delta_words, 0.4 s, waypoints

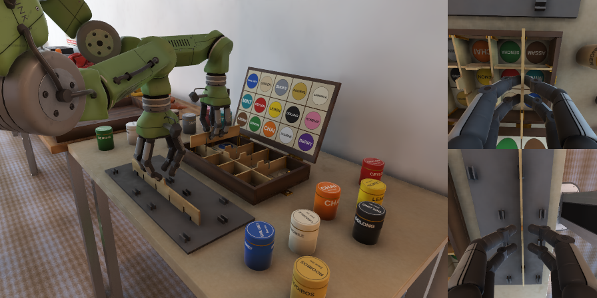R -143 334 653, 0 100 0, -77 0 -64, 18, tips 18 -17 146, 18 17 146, -18 17 146, -18 -17 146. L -24 330 897, -2 100 -3, -63 1 78, 0, tips 19 7 146, 18 -7 147, -18 -7 146, -18 8 146. Base. Camera 1189, 0 39 92, 100 -1 0

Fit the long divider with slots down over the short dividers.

R left 1 down 41 away 1 tipaway 0 close 10t500505500i500495500m500495500r500505500 L down 10 away 1 tipaway 0t500482490i500528483m500522488r500480490 B500500500
